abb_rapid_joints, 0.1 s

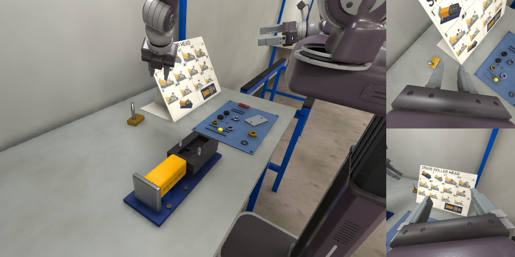R joints 60 15 61 132 -71 -86 138, 325 -223 317, 94 26 -22, 31 -92 25, 94. L joints 12 37 22 102 93 29 19, 515 172 218, 41 -42 -81, -84 -52 -15, 35. Torso joints 906. Base. Camera 51 680 448, 45 -71 -54, -83 -56 6
T_ROB_R: MoveAbsJ [59.6,15.1,60.9,132.3,-70.9,-86.1,137.6], vmax, fine, tool0;
T_ROB_R: g_MoveTo 94.0;
T_ROB_L: MoveAbsJ [11.9,36.7,21.6,102.4,93.3,29.4,19.3], vmax, fine, tool0;
T_ROB_L: g_MoveTo 34.9;
Set_torso [905.8];
Set_base [0.0,0.0,0.0];

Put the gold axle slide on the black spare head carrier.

T_ROB_R: MoveAbsJ [59.6,15.2,60.9,132.2,-70.9,-86.1,137.6], vmax, fine, tool0;
T_ROB_L: MoveAbsJ [10.4,40.7,23.1,97.0,104.0,25.7,21.9], vmax, fine, tool0;
Set_base [-0.1,0.0,0.0];
